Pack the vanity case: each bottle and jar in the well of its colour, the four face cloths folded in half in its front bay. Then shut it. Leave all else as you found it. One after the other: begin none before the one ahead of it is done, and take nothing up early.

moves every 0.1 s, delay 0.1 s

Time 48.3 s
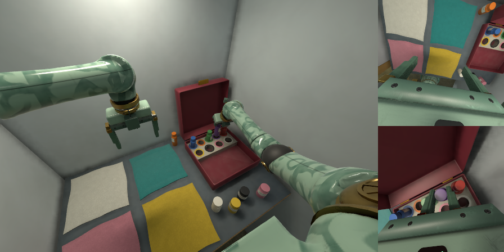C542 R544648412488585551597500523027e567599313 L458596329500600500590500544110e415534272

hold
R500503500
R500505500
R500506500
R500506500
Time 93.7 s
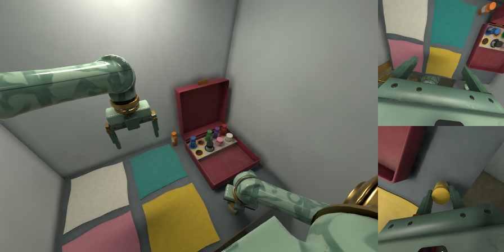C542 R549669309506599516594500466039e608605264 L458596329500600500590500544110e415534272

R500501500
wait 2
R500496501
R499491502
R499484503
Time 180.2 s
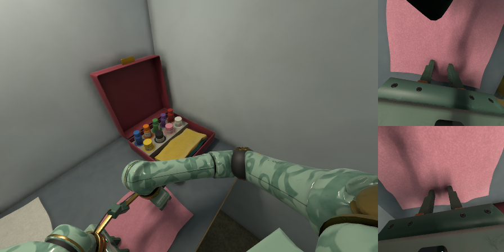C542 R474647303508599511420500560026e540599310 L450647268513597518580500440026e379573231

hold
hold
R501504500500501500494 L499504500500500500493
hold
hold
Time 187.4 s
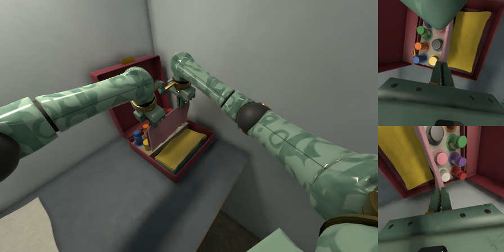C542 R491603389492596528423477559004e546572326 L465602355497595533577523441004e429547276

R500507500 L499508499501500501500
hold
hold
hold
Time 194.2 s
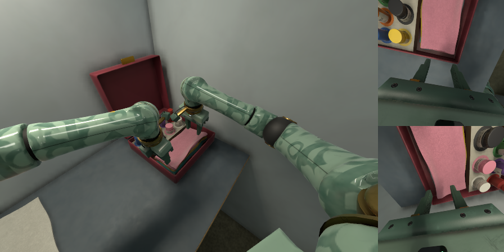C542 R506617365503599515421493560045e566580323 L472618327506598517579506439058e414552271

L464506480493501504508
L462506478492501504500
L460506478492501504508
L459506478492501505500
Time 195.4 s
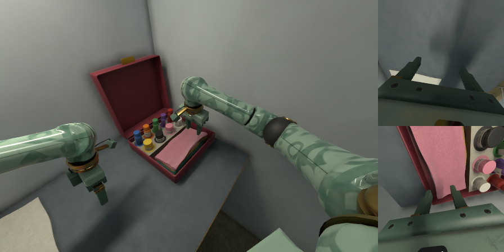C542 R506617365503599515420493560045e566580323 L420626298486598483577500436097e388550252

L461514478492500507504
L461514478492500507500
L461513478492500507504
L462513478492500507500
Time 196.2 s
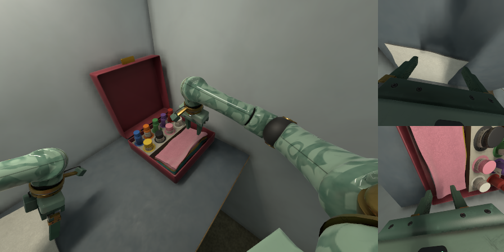C542 R506617365503599516420493560045e566580323 L389636280468587462577500436108e382554243

L487507492497500503500
L489509493
L491512494
L493514494
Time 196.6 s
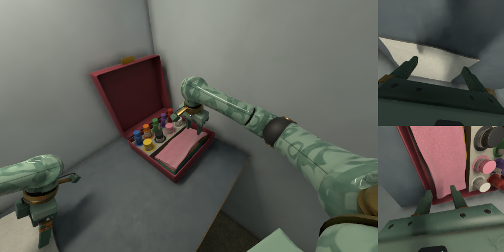C542 R506617365503599516420493560045e566580323 L384640277466585460577500436108e381556241

L496514496
L498511497
L499508498
L500507499
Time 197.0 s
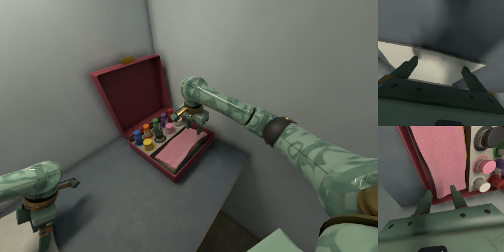C542 R506617365503599515420493560045e566580323 L383645275466585460577500436108e381559241

L500507500
L500506500
L500506500
hold
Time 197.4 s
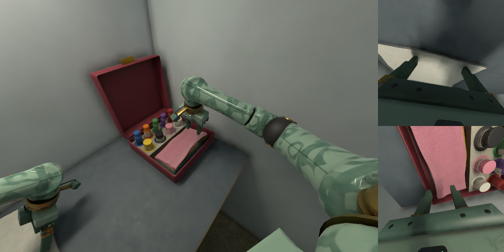C542 R506617365503599516421493560045e566580323 L383646275466585459577500436108e381561241

hold
L504505502
L509505504501500499500
L515505508502500498500
L520505510503500498500
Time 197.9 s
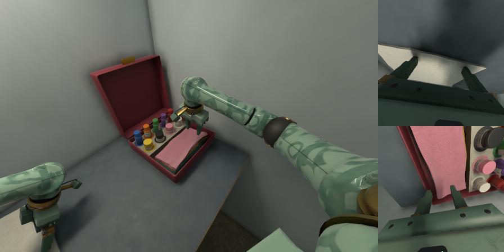C542 R506617365503599516420493560045e566580323 L384646276466585459576500436108e383561243

L522505511503500498500
L522505511
L521505511503499497500e507499509
L522505511504498496500
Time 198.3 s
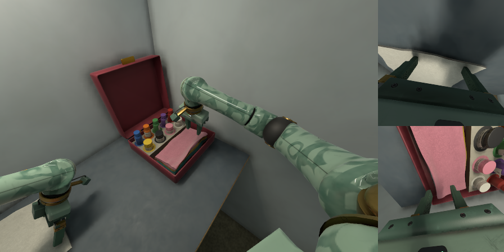C542 R506616365503599516420493560045e566580323 L391646281466586461576500435108e386561247

L524505512505498496500
L525505513505499497500
L526505513504499497500
L526505513504499496500
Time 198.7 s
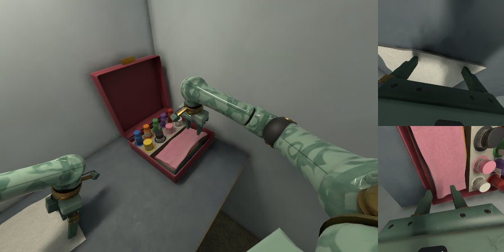C542 R506617365503599516421493560045e566580323 L399646286470589465576500435108e389561251

L525505512504499497500
L525505512504498497500
L525505513504498497500
L525505513504499497500
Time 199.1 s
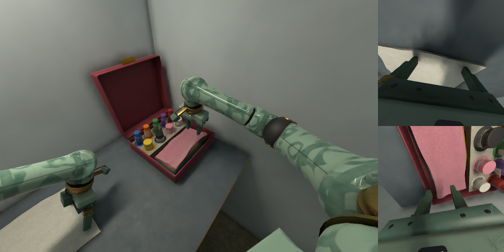C542 R506617365503599516420493560045e566580323 L408647291473591468577500436108e393562255

L525505513504499497500
L525505513504499497500
L526505513504499497500
L525505512504498497500
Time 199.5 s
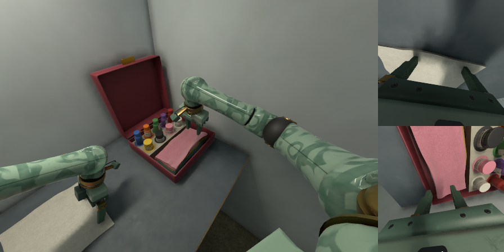C542 R506617365503599516420493560045e566580323 L417647296476593471577500436108e397563259

L525505512504498497500
L525505513504499497500
L525505513504499497500
L526505513504499497500
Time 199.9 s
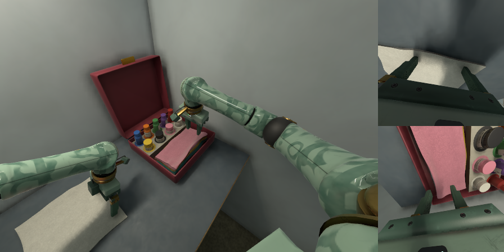C542 R506617365503599516420493560045e566580323 L426647301479594474577500436108e402564262

L525505512504499497500
L525504512504499497500
L525504513504499497500
L524504513504499497500
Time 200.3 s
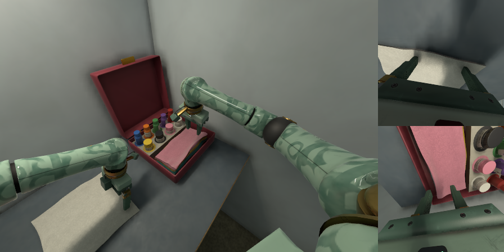C542 R506617365503599516420493560045e566580323 L435647306482596478577500437108e408565265

L524504512504499497500
L524504512504499497500
L524504512504499497500
L524504512503499497500
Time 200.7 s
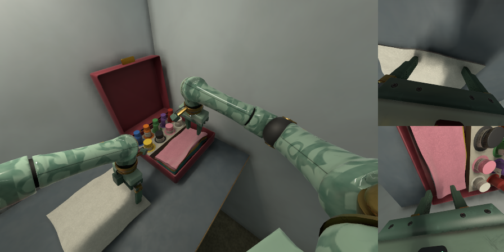C542 R506617365503599516420493560045e566580323 L444647311486597482578500437108e413567268

L524504512503499497500
L524504512504499497500
L524504512504499497500
L523503512
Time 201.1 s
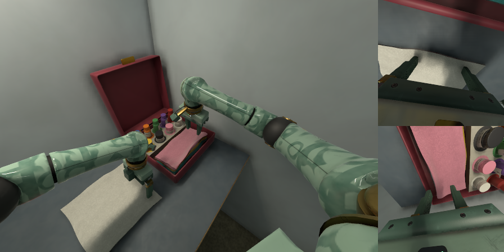C542 R506617365503599516420493560045e566580323 L453647316489598486578500438108e420568271

L520503509503500498500
L515504507
L509503504
L505503501501499499500
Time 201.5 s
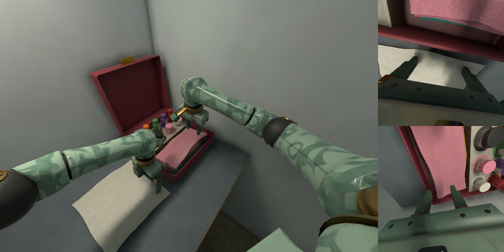C542 R506617365503599516420493560045e566580323 L459647320491599488578500438108e424569272

hold
hold
L502500500
L502497499
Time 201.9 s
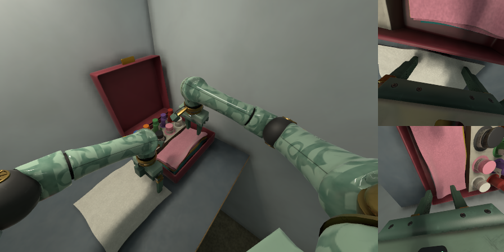C542 R506617365503599516420493560045e566580323 L460647320491599489579500438108e424569272

L500492498
L498488498
L498489498
L499493499
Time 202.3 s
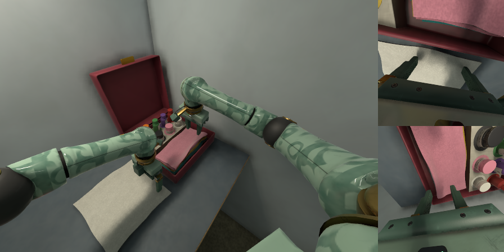C542 R506617365503599516420493560045e566580323 L459643319491599489579500438108e421566272

L500497499
hold
hold
hold
hold
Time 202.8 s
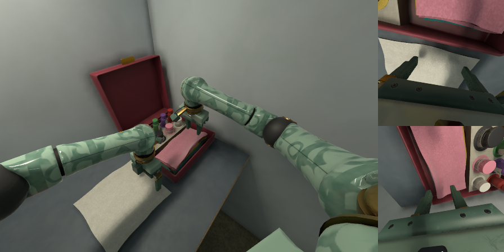C542 R506617365503599515421493560045e566580323 L459642319491599489579500439108e421565272

Le501490503
Le504482505
Le506478506
Le507477505
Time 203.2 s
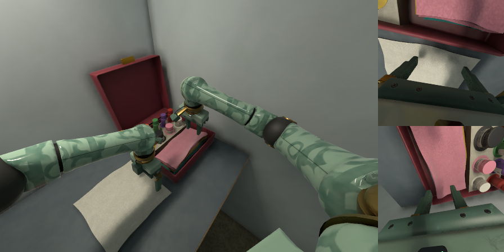C542 R506617365503599516421493560045e566580323 L459642319491599489579500439108e423559273

Le508479505
hold
hold
hold
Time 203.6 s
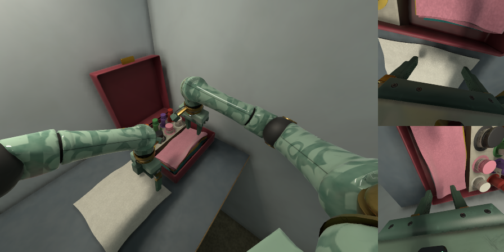C542 R506617365503599515420493560045e566580323 L459641319492599489579500439108e425554274

R496501496 L497501498
R492502493 L495500496501500499494
R486503489499501500500 L492500493502500498500
R480504485 L489499491503500498492e482490494
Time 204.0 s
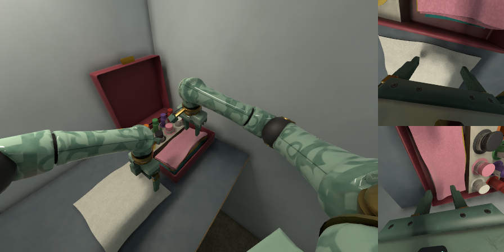C542 R503617363503599515421493561045e564580323 L457641317493599491579500438102e421553273

R475504480499500499500 L486499488503500498500e477489491
R472505477499500499503 L484499486504500497493e473490489
R469505476499500499500 L482499485504500496500e470491486
R468505476498500500500 L482498485504500496493
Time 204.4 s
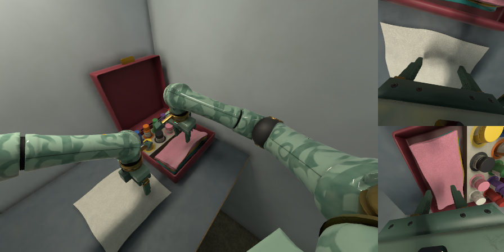C542 R491619353504599514421495561048e555581323 L450640312497600497579500438087e410549269

R469505475498500500500e473502497 L482498485504500497500
R469506475 L483499485504500497493
R469506476499500499500 L483499485504500497500
R469505476 L482499485504500496493
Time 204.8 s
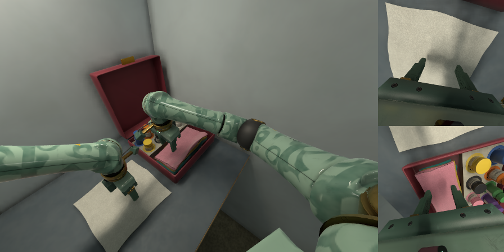C542 R477621343505599511421497561048e543582322 L443640306502600503579501438073e398547261

R469505476499500500500 L483498486504501496500
R469505476498500500503 L484498486504501497493
R472505478 L486499488504500497500
R475506480499501500500e475502490 L488500490504500496493
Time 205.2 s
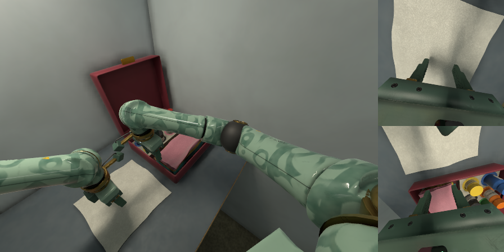C542 R464623333506599509421499562051e531581319 L436638300507599510578500438059e388546252

R479508483499501500500 L489501490503500497500
R484511486 L489501489
R488515489 L489502489
R490518490 L490503489
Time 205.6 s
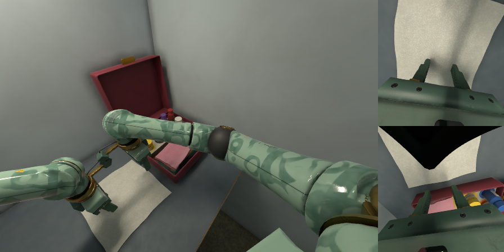C542 R456628327507599508422500562051e523584314 L431639295510599513578500438052e383547245

R492520491 L490505489
R494521492 L491506489500500500497
R494521493 L491506490500500500497
R495521494 L493505491
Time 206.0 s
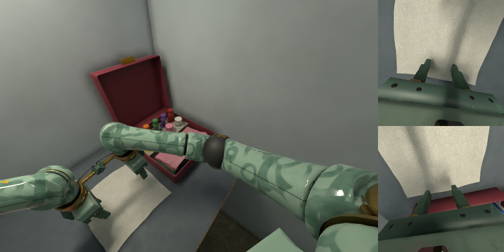C542 R453636323507599508422500562051e521588310 L427640291510599513578500438049e380548240

R496516495 L495504493
R498510496 L497503495
R499506498 L498502497
R499504499
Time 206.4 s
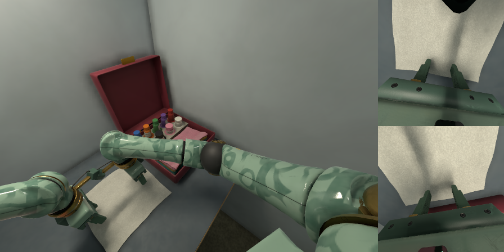C542 R452641322507599508422500562051e519590308 L425641289510599513578500438049e378549237

L500501499
hold
hold
L500501500
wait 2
R501505500 L502505500
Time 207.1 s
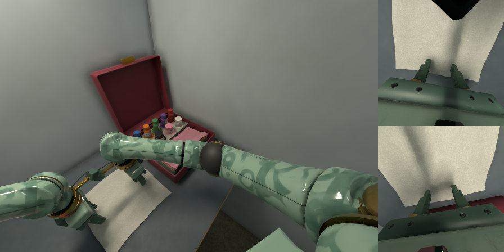C542 R451642322507599508422500562051e519590308 L425642288510599512578500438049e378549237

R502509501 L503509500
R503510501 L502510501
R502509501 L502509501
R501508500 L502508500
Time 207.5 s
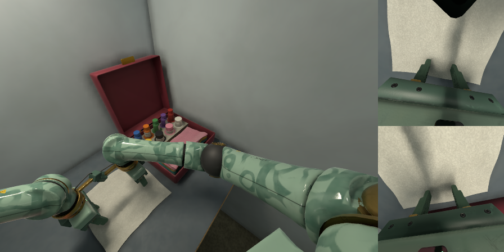C542 R452646322507599508422500562051e520591307 L426646289510599512578500438049e379551239

R500507500 L501507500
R500506500 L500506500e499507498
R500506500 L500505500e498509496
R500504500500500500497 L500504499
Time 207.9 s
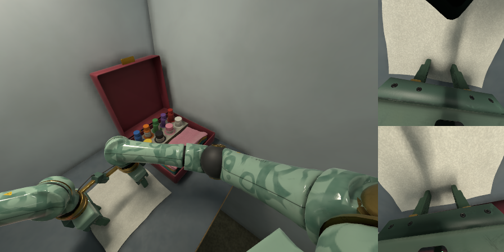C542 R452647322507599508422500562051e520592307 L426647289510599512578500438049e379554239

R500504500500500500496
hold
hold
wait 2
R500504500500500500496 L500503500500500500495
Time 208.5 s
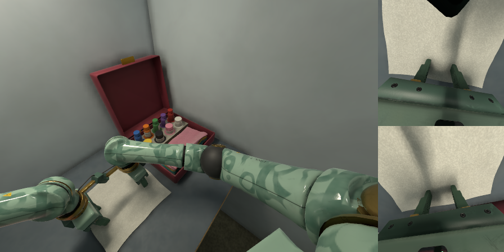C542 R452647322507599508422500562048e520592307 L426647289510599513578500438049e379554238

hold
hold
hold
R500504500500500500493 L500503500500500500493
hold
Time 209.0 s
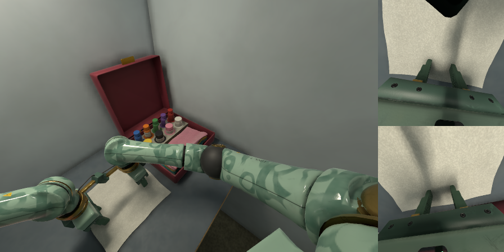C542 R452647322507599508422500562038e520592307 L426647289510599513578500438038e379554238

hold
hold
R500504500500500500493 L500503499499500500494
hold
hold
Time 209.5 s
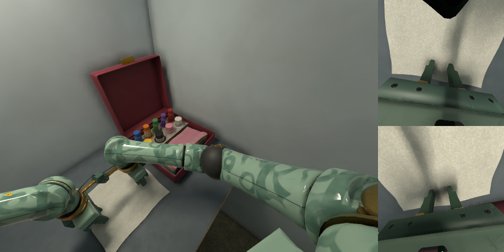C542 R452647322507599508422500562032e520592307 L426647289509599512578500438033e379554239

hold
R501504500500500500494 L500503500500500500493
hold
hold
hold
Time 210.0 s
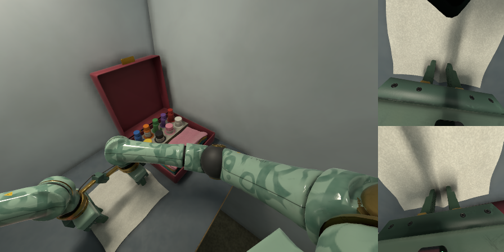C542 R452647322506599508422500562027e520592307 L426647289509599512578500438026e379554239

R500504500500500500493 L500503499500500499494
hold
L500504499500500500500
hold
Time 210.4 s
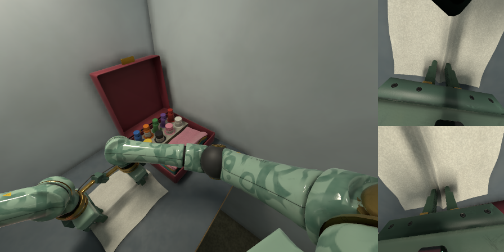C542 R452647322506599508422500562020e520592307 L426647289510599513578500438021e379554238

R501504500500500500493 L500503499500500500493
hold
hold
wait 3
R500504500501500499495 L500504500499500500494
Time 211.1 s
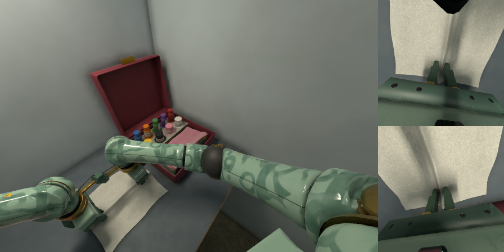C542 R452647322506600508422500562014e520592307 L426647289510599513578501438014e379554238

hold
R501504501500500500497 L500503499500500500497
hold
R501504501500500500497
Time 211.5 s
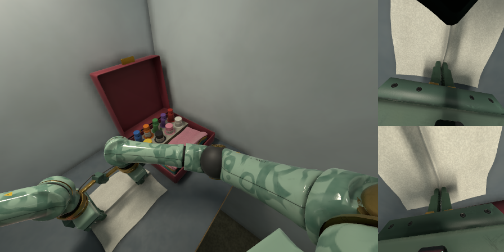C542 R452647322506599508422500562005e520592307 L426647289510599513578501438005e379554238

hold
L500503499499500500497
hold
hold
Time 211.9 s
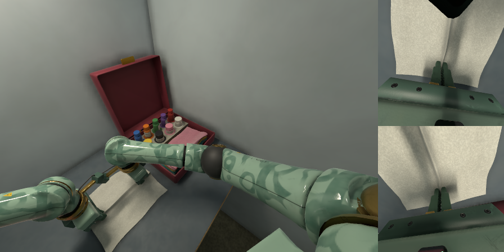C542 R452647322506599508422500562004e520592307 L426647289509599513578500438004e379554239

R501499501 L500499500
R501494501 L499494500
R500488502 L499488500
R500483502 L500483500
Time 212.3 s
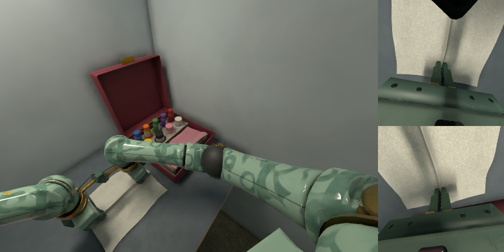C542 R452645322506599508422500562004e520591308 L426645289510599512578500438004e379552238

R501481501 L500481500
R501482501 L500481501
R501482502 L500482501
R501481502 L500482501
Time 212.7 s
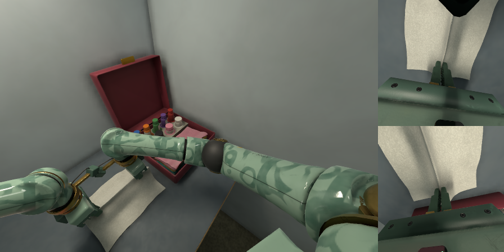C542 R452637323506599508422499562004e521587310 L426636290510599512578500438004e378547236

R501481502 L499482501
R501482502 L499482501
R501481502 L500482501
R501481503 L501481501
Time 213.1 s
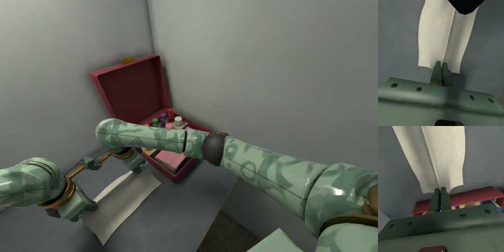C542 R452628324506599508422499562004e520583313 L426628290510599513578500438004e377542235

R501481504 L501481501
R502481504e499489505 L500481502
R502479505501500500500 L500479503500500501500
R502476506501499500500 L502476504501499501500
